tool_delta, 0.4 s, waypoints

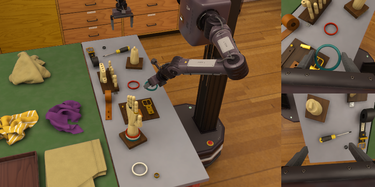R -109 1072 1820, 0 100 0, -96 0 -27, 110. L 66 1168 1378, -41 79 46, 75 1 66, 71. Camera 1295, 0 67 74, 100 -1 0

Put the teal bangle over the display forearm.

R499500500500500500500 L622564557499500501495
